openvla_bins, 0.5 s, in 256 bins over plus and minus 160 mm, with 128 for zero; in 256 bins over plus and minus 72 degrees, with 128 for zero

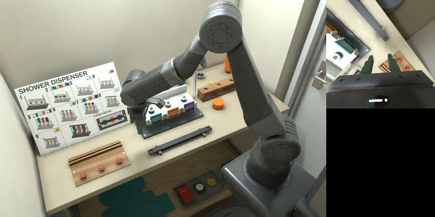R -85 76 1069, 3 74 67, -19 66 -72, 40. Base. Camera 907, -3 -74 -67

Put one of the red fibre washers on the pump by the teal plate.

66 194 121 128 128 128 92 128 128 128
